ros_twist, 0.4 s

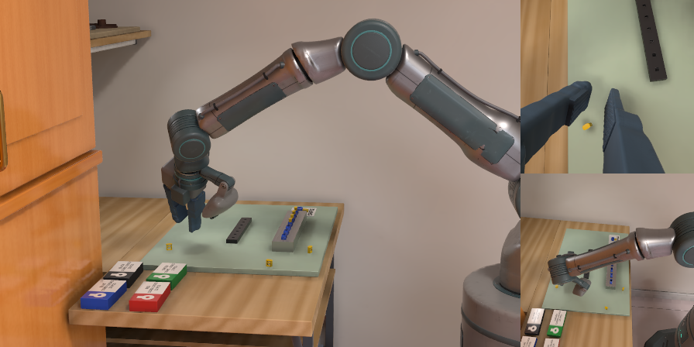R 726 84 64, 28 -48 -83, -94 4 -34, 22. Base. Camera -192 1583 536, 44 -87 -21, -89 -45 -1

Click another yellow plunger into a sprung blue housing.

twist: {linear: {x: 0.060, y: 0.057, z: -0.029}, angular: {x: -1.09, y: 0.22, z: 1.09}}
gripper: {position: 0.022}
cmd_vel: {linear: {x: 0.000, y: 0.000}, angular: {z: 0.000}}
